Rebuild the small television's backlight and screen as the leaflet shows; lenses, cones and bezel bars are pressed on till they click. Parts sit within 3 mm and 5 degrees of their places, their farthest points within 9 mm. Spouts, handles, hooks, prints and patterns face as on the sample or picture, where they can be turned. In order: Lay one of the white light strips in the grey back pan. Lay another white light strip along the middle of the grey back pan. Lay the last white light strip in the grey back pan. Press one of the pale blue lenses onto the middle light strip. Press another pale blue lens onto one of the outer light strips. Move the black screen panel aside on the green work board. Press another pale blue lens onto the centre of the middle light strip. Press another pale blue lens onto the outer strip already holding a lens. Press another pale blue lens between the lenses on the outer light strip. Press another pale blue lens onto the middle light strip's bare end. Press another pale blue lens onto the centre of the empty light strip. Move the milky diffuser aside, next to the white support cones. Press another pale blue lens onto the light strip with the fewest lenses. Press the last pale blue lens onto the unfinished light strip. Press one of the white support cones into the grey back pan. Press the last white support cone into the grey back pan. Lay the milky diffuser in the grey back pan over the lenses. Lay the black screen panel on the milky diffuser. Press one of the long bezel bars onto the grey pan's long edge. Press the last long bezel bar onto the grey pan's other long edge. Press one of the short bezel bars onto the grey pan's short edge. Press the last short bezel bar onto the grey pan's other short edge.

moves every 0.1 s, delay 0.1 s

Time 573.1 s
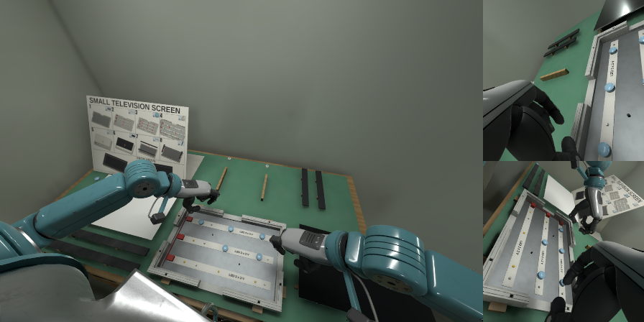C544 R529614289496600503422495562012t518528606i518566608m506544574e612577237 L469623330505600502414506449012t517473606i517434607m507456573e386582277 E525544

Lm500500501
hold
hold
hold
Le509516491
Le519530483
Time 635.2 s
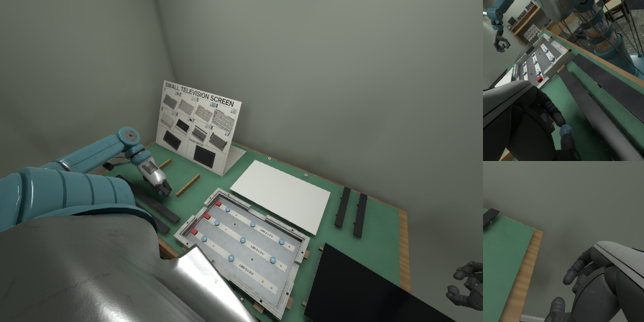C543 R619618278489597522579495561013t518528606i517567607m506544575e614563179 L429629350504600498416504555006t517469606i518440607m507456573e392569300 E545543

L551482483500505500500t501495498i501505499m500500497e501497505
L558490479499506500500m500500497e504499510
L559496478499505499500m500500497e507500515
L560500478500505499500t500495498i501506497m500500497e509499520
L560501477500505499500m500500497e513496527
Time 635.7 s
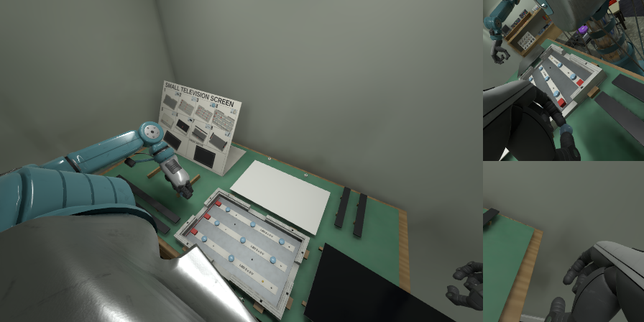C543 R619618278489597522579495561013t518528606i517567607m506544575e614563179 L460623339503600498422504563003t518467606i518440608m507456568e395568307 E545543

L559500475500506499500m500500497
L556500471500506499500
L549500463499505499500m500500497
L543500455499505499500
L539501450500505499500
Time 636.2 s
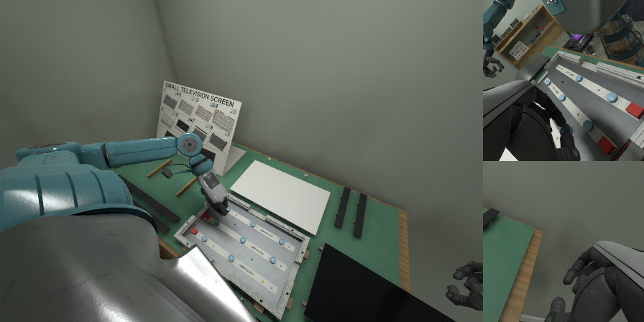C543 R619618278489597522579495561013t518528606i517567607m506544575e614563179 L485623324502600497428504569003t518467606i518440608m507456564e404565322 E545543

L538501449500505499500
L538501449499505498500e534550496
L538502449499506499500
L536507450500505499500
L533512453500505499500
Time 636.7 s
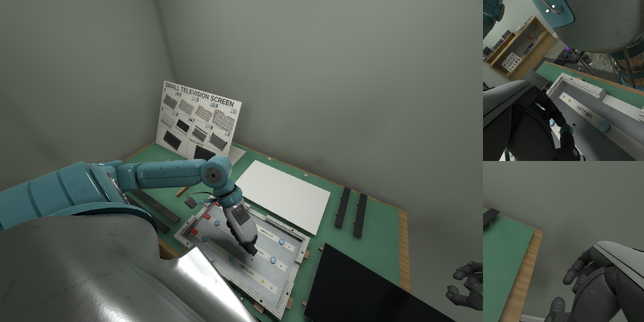C543 R619618278489597522579495561013t518528606i517567607m506544575e614563179 L505624297502600496435504576003t518467606i518440608m507456563e423588321 E545543

L525512462500504499500
L517509474500503500500
L508505487
L503502496
hold
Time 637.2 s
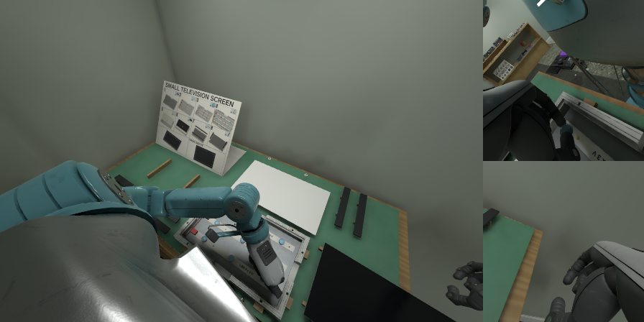C543 R619618278489597522579495561013t518528606i517567607m506544575e614563179 L515629282502600497440504580003t518467606i518440608m507456563e433598317 E545543

hold
hold
L500509501499500499500t500492497i501509496m500499500
L500517501t501491496i502511495
L499517501
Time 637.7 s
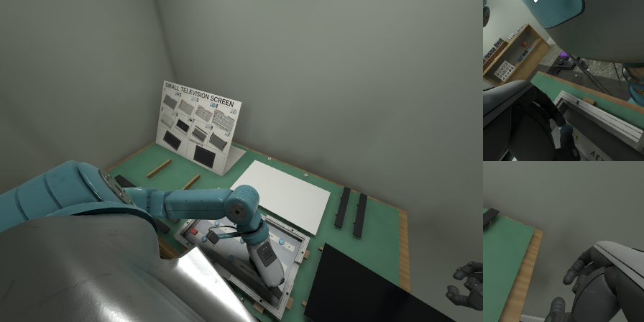C543 R619618278489597522579495561013t518528606i517567607m506544575e614563179 L515632282503600495440506579003t518467606i518441608m507455563e432598316 E545543

L500512501t501490496i502511494
L500510500
L500510500
hold
hold
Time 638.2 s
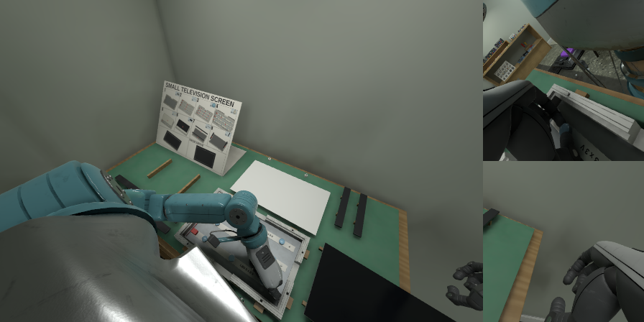C543 R619618278489597522579495561013t518528606i517567607m506544575e614563180 L515636283504600495440506579004t518467605i518440608m507455563e431598315 E545543

L499503500
L499499500
hold
L500499500
hold
hold
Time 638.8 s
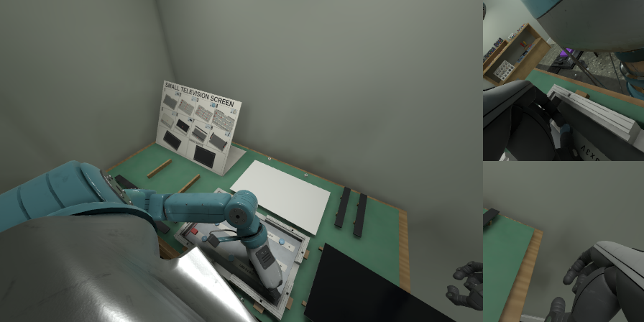C543 R619618278489597522579495561013t518528606i517567607m506544575e614563179 L515635282503600496440505579003t518467606i518441608m507455563e432598315 E545543

Lt501493497i502508496
L500499500t500497499i500503499
Lt500501500i500499500
L500497501t500502500
L501487502t500503500i500498499e503500502
L504477506500499500500t500503500i500497500e507499506
L512474521500494500500t500504500i499494500m500501504e511496511
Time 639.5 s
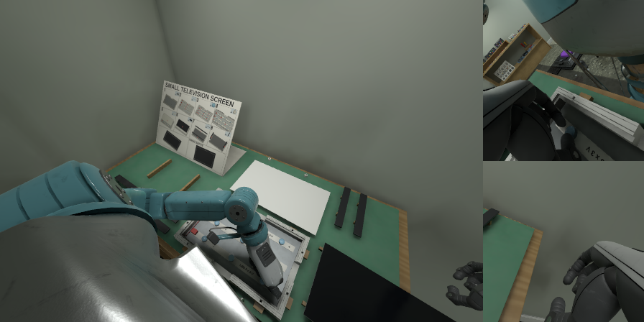C543 R619618278489597522579495561013t518528606i517567607m506544575e614563179 L515630284504600496439506579008t518470606i518438608m507455563e433598316 E545543

L521476536500489500500m500500506e515494515
L527484547500485500500m500500506e516495514
L529493552500484500500i500499499m500500506e517497511
L530499553500484500500i500500499m500501505
L530500553500484500500
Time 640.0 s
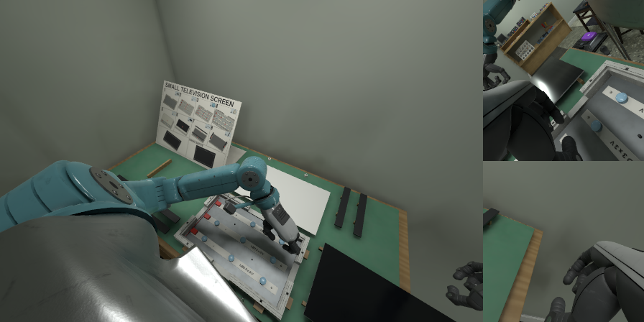C543 R619618278489597522579495561013t518528606i517567607m506544575e614563179 L529623307504600496421506561012t518473606i517434608m507456572e442596323 E545543

L530500553500484500500m500500502
L530500553501484500500
L530500553501484500500
L530500553501484500500
L530501553501485500500
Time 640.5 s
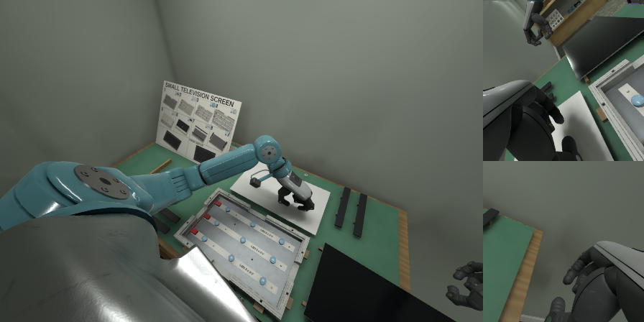C543 R619618278489597522579495561013t518528606i517567607m506544575e614563179 L545623336504600497407505536012t518473606i517434608m507456574e456593328 E545543

L531501553501485499500
L531501553501484499500
L530502553501483500500
L529506552501484500500
L527510548502486500500
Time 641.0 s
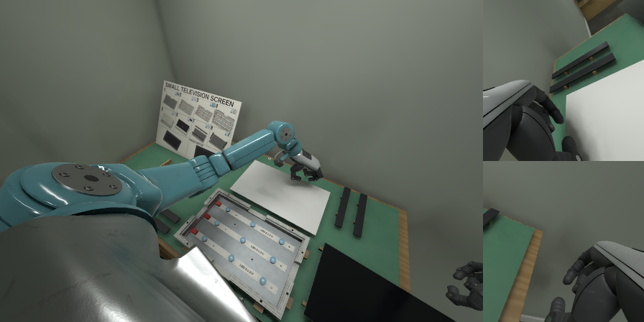C543 R619618278489597522579495561013t518528606i517567607m506544575e614563179 L561624364505600498401505508012t518473606i517434608m507456574e475585332 E545543

L521512537502489500500
L514512524502492500500
L507508512501495500500
hold
hold
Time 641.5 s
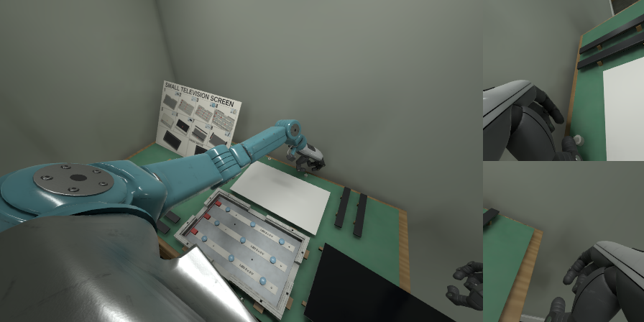C543 R619618278489597522579495561013t518528606i517567607m506544575e614563179 L567628375505600499400505496012t518473606i517434608m507456574e485579332 E545543

L500501500
hold
hold
L499510500501501500500t500499500i500501500
L499520500t500497499i501503499m500500499
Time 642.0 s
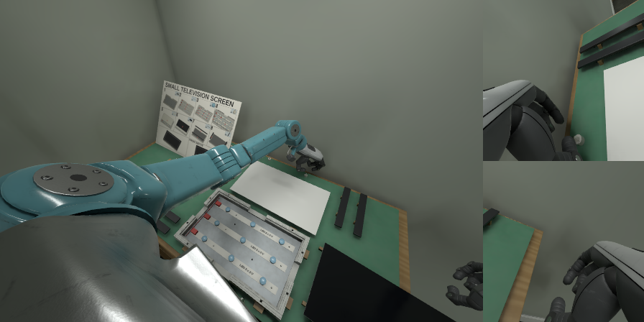C543 R619618278489597522579495561013t518528606i517567607m506544575e614563179 L567631375505600500400505497012t518472606i517434607m507456574e486580332 E545543

L499522500t500499500i500501500m499500501
L500516500t500497499i500503499m500500499
L500509500t500499501i500500501m500500501
Lt500499500i500502500
L500501500t500496499i501504499m500500498
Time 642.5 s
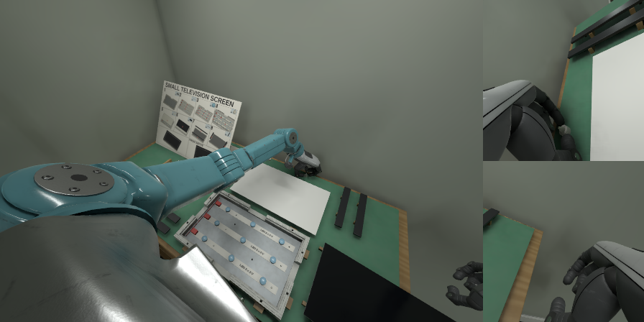C543 R619618278489597522579495561013t518528606i517567607m506544575e614563180 L567636375505600501400505497008t518470606i518436607m507456574e488580331 E545543

Lt500501501i500500501m500500501
Li500499500
L500500500t500497501i500504501
L500499500
hold
Lt500497500i501505500
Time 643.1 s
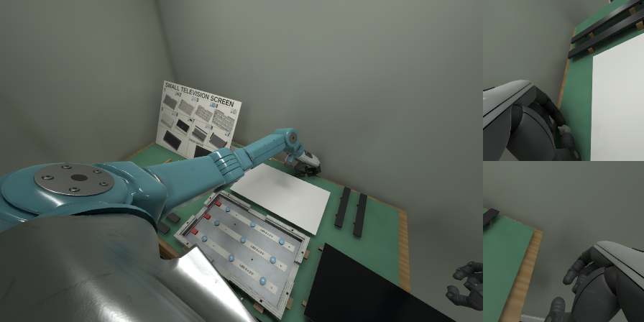C543 R619618278489597522579495561013t518528606i517567607m506544575e614563179 L567636375505600500400505497003t518467606i518441608m507456575e487580331 E545543

L500496500t500500499i500502499m500500499
L500490500t500498498i501503497m500500497
L498482497501501500500t501495497i501505496
L493473491500502500500m500500497
L484473479500505500500m500500497
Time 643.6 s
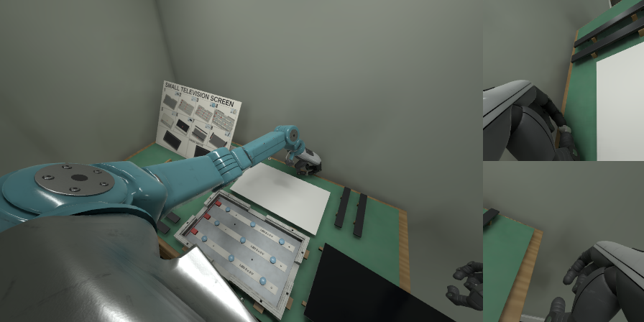C543 R619618278489597522579495561013t518528606i517567607m506544575e614563179 L566631374505600501400505498001t518466606i519443607m507456572e483582332 E545543

L473479465500507500500t500495498m500500497
L466488455499509500500m500500497
L463495451499509500500m500500497
L463499450499509500500
L463501449499510500500t501495498i501505498m500500497
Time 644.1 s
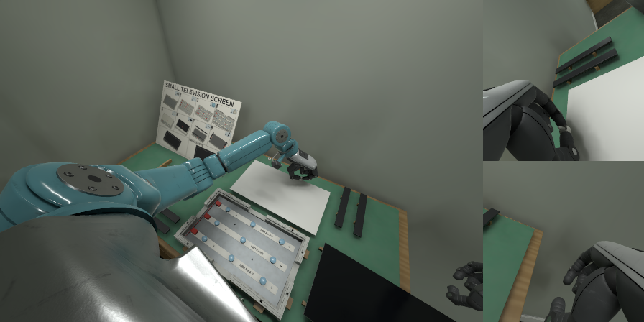C543 R619618278489597522579495561013t518528606i517567607m506544575e614563179 L551623354506600501401506511001t518466606i519442607m507456567e459592329 E545543

L463501450499510501500
L463501450499509501500m500500497
L463501450499509500500
L463501450499510500500
L463501450499510500500m500499499
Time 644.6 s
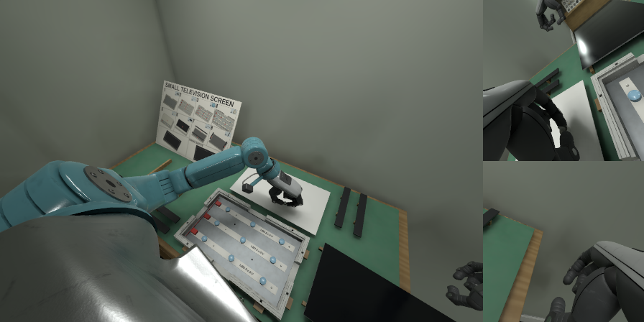C543 R619618278489597522579495561013t518528606i517567607m506544575e614563179 L531623327506600500404505527001t518466606i519443607m507456564e437594323 E545543

L463501450499509501500e463495486
L463504452499509501500e464494484
L465509454499509500500
L471513461499508500500
L480514472499506500500
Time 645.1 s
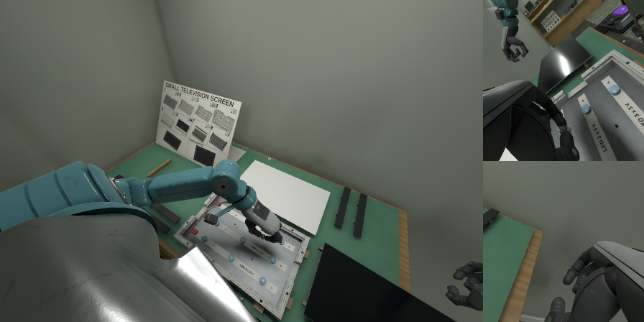C543 R619618278489597522579495561013t518528606i517567607m506544575e614563179 L512625302505600499410506543002t518466606i519443607m507455563e418590315 E545543

L489511484500504501500
L495506493
hold
hold
hold
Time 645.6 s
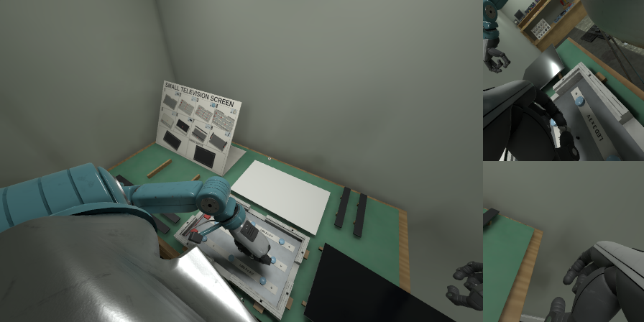C543 R619618278489597522579495561013t518528606i517567607m506544575e614563179 L508629296505600498412505547002t518466606i519443607m507455563e415589313 E545543

L501508501499499500500t501491495i501508496m500500501
L501515501t502486492i502513493
L500516500499500500500t502485492
L500512500i502514492m500500499
L500509500t503484492
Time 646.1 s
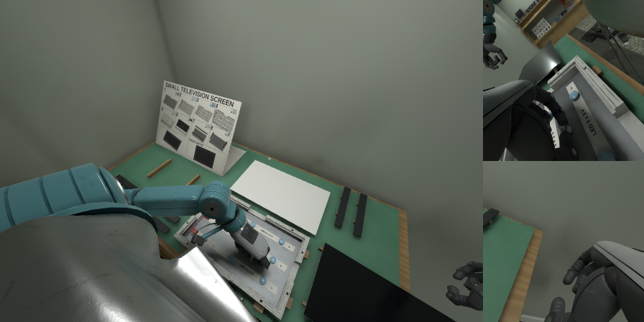C543 R619618278489597522579495561013t518528606i517567607m506544575e614563179 L508635296505600497412505547001t517465606i521443608m507455563e415590311 E545543

L500508500i500514492
L500509500
L500513500
L499512501t502486493i502514492
L499511501
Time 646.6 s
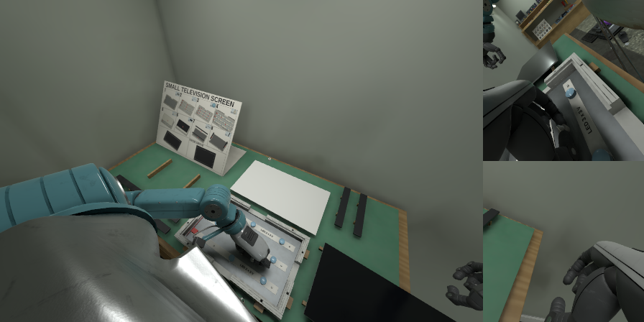C543 R619618278489597522579495561013t518528606i517567607m506544575e614563180 L509637296506600497412507547000t517465604i519443606m507455563e415591311 E545543

L499504501
L499498500
L499497500
hold
hold
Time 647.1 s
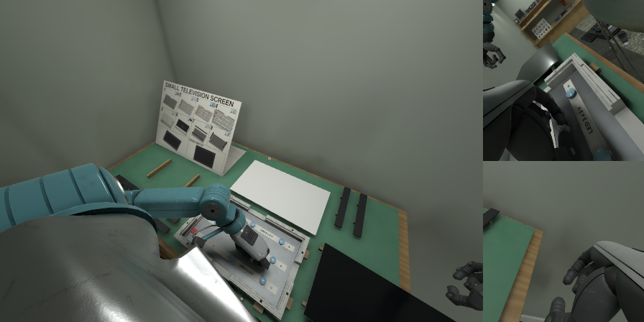C543 R619618278489597522579495561013t518528606i517567607m506544575e614563179 L508636296505600497412505546000t516464605i520443608m507455563e415590311 E545543

hold
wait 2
Lt502493497i501508496
Lt500500499i500501500
Lt500501500i500499500
Lt500502500i499498500
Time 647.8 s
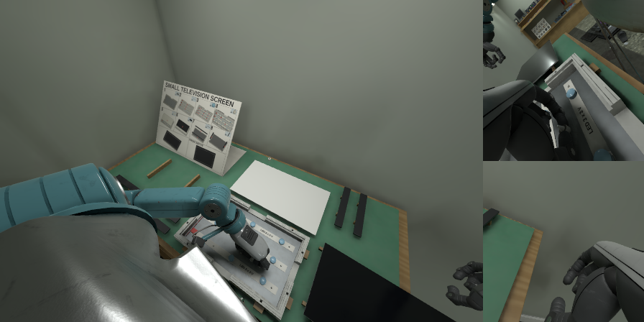C543 R619618278489597522579495561013t518528606i517567607m506544575e614563179 L508636296505600497412505547001t516465605i521442608m507455563e415590311 E545543

Lt500502500i500498499
Lt500502500
hold
hold
L500497500t501499500i499499500m500501505
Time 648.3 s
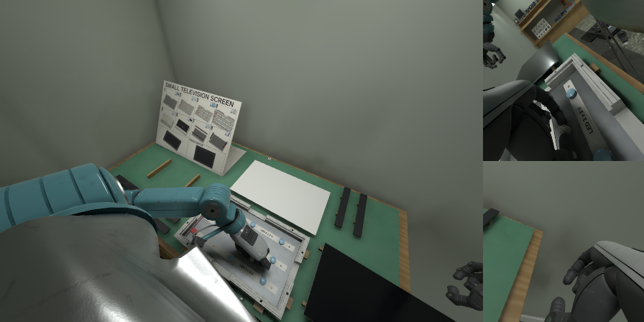C543 R619618278489597522579495561013t518528606i517567607m506544575e614563179 L508636296505600497412505547005t516468605i520440608m507455563e415590311 E545543

L500493500t501500500i498499500m500502507
L501492500t501500501i498499500m500501509
hold
L500499500m500499504
hold
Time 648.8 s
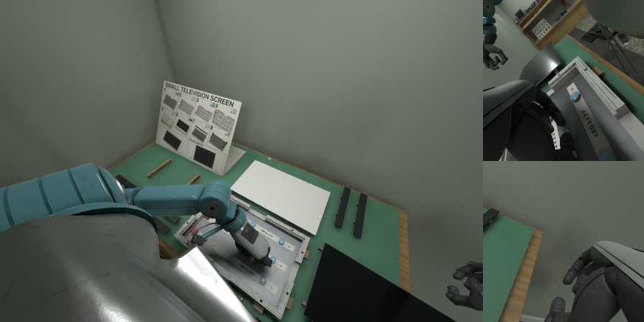C543 R619618278489597522579495561013t518528606i517567607m506544575e614563179 L508633296505600497412505546005t517468606i518439608m507457572e415590312 E545543

Lm499500502
L500500500t500497500i500502500
Lt500495500i500505500
hold
Li500505500
Li500505500
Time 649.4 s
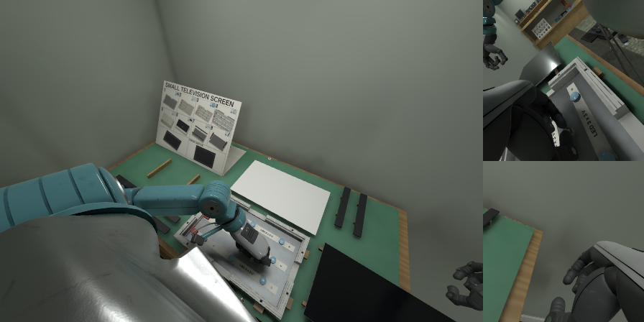C543 R619618278489597522579495561013t518528606i517567607m506544575e614563179 L508633296505600497412505547000t517463607i518443608m506457574e415590312 E545543

Lt500499500i500505500
Lt501498500i501505500
hold
Lt500499499i500502499
Lt501495496i501505496m500500498
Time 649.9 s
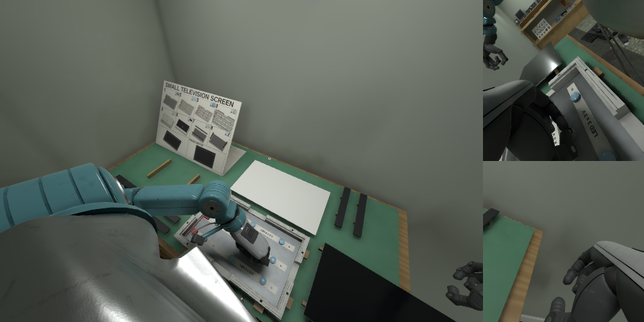C543 R619618278489597522579495561013t518528606i517567607m506544575e614563179 L508633296505600497412505547000t518463607i519447609m506457574e415590312 E545543

Lt501491495i502509494m501500497
Lt501490494i502510493
L500501500m500500497
L499505500m500500497
L499510499m500500497
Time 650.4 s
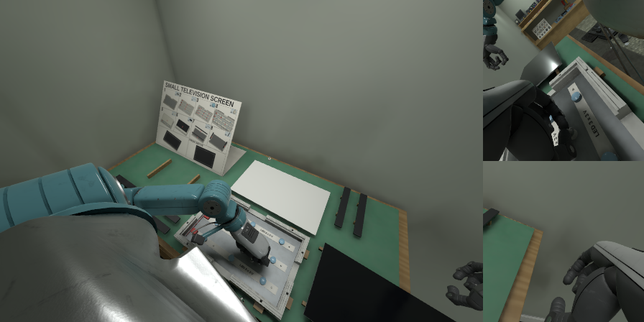C543 R619618278489597522579495561013t518528606i517567607m506544575e614563179 L509633296505600497412506546000t517462605i520447608m506457570e415590312 E545543

L499513499m500500497
L498515498e499505492
L498515498t502490497i501509496m500500497
L498513498
L498506499m500500497
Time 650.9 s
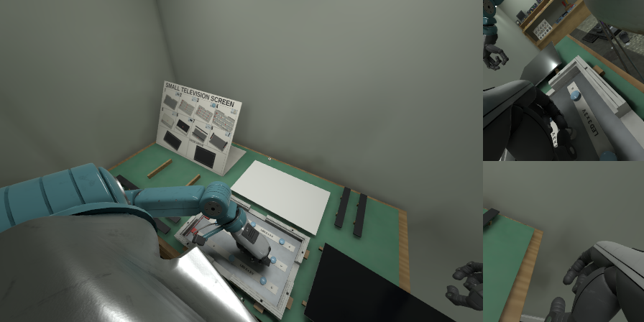C543 R619618278489597522579495561013t518528606i517567607m506544575e614563180 L509634296505600497412506547000t516463603i519448606m507457565e415591311 E545543

L498500499
L498499499
Lt503490496i502510495m500499499
hold
hold
L499501499t502493496i501508495
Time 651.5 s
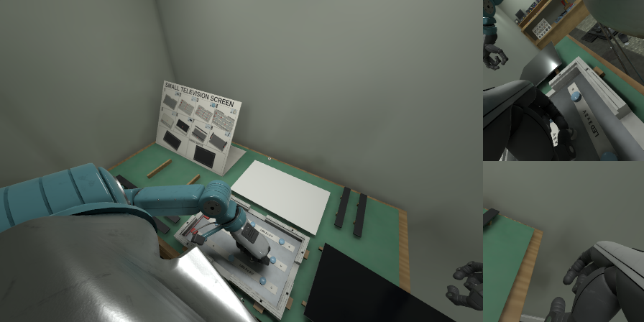C543 R619618278489597522579495561013t518528606i517567607m506544575e614563179 L509633296505600497412505546000t516462606i519448608m507456563e415590312 E545543

Lt501497499i501503499
L499500499t500501500i500499500
L499499499t500502500i500498500
Lt500503500i500497500
L500498501t500503500
L502490505500498500500t501507500i499491500m500501505
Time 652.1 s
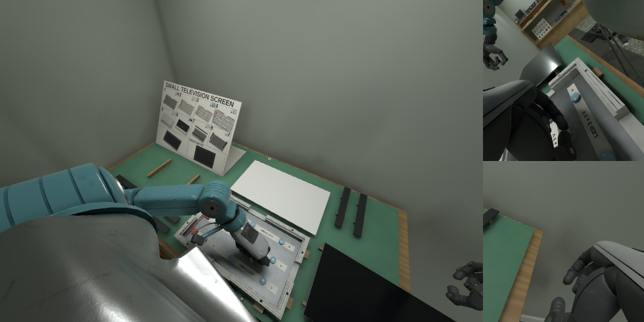C543 R619618278489597522579495561013t518528606i517567607m506544575e614563179 L508633296504600497412505547000t516464606i519445608m507456563e415590312 E545543

L503483510500494500500t501508501i498490499m500500506
L507483522500483500500t501505501m500500506
L511486535500474500500i499497500m500500506
L514489544500469500500t501500500m500500505e507511493
L515492548500467500500e513516492
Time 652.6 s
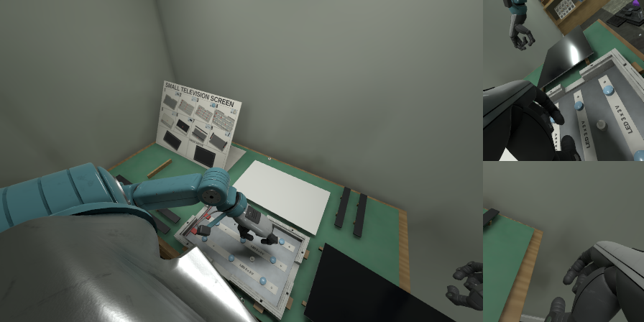C543 R619618278489597522579495561013t518528606i517567607m506544575e614563179 L513625310505600498401505514009t517471607i518435608m507456572e417591312 E545543

L515495547500467500500e518519492
L514497544501467500500m500500501
L514498544501467500500
L514500545501467500500
L515500546501467500500
